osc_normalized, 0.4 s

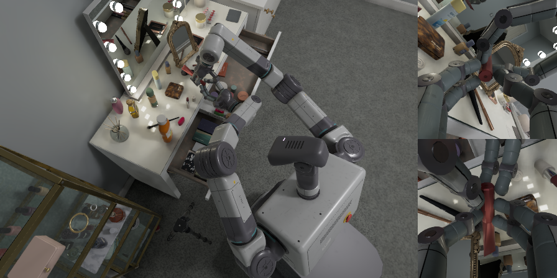R 831 -110 880, 28 2 -96, -7 100 0, 10, tips 0 -13 145, 12 14 146, -12 13 146. L 796 -114 868, 100 7 4, 0 -54 84, 15, tips 0 17 146, 12 -16 147, -12 -16 147. Camera 346 321 1727, 26 -28 -92, -69 -72 2

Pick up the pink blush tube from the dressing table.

[0.000, 0.000, 0.000, 0.000, 0.000, 0.000, 1.00, 0.000, 0.000, 0.000, 0.000, 0.000, 0.000, 0.000, 0.000, 0.000, 0.000, 0.000, 0.000, 0.000, 0.000, 0.000, 1.00, 0.000, -0.032, 0.000, 0.000, 0.037, -0.002, 0.000, 0.039, -0.003]
